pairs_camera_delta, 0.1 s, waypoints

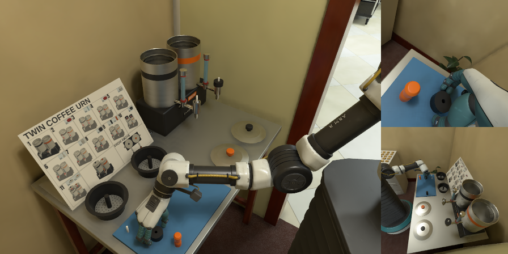R -105 321 871, -1 77 64, -64 49 -59, 52, tips 15 14 124, 24 80 125, 6 80 125, -10 40 66, -21 40 59. Base. Camera 833, 1 -77 -64

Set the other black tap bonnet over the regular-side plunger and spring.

position x=+0 y=+0 z=+0 rotation rx=+0.1 ry=+0.4 rz=+0.5 grip=-6 thumb thumb_x=+0 thumb_y=+5 thumb_z=+0 index index_x=+0 index_y=-5 index_z=+0 middle middle_x=+0 middle_y=-5 middle_z=+0 ring ring_x=+0 ring_y=+0 ring_z=+0 little little_x=+0 little_y=+0 little_z=+0 | base forward=+0 left=+0 turn_left=+0.0
